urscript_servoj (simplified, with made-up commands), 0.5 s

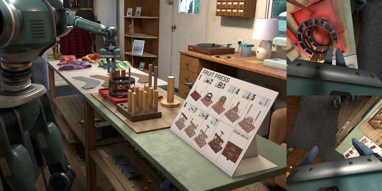R joints -23 135 52 99 -46 99 -138, 381 -249 520, 0 0 -100, 0 100 0, 110. L joints 92 118 -109 123 -101 76 -74, 212 502 165, 0 1 -100, -99 -16 0, 11. Torso joints 486. Base. Camera 797 -1127 519, -23 93 -28, 97 24 1
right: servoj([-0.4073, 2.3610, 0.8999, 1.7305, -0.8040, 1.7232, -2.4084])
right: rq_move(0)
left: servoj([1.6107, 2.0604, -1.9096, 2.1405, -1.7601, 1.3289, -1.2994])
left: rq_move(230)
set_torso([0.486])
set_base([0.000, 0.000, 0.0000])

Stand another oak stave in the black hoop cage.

left: servoj([1.6003, 2.0500, -1.9373, 2.1302, -1.7722, 1.2918, -1.2947])
left: rq_move(255)
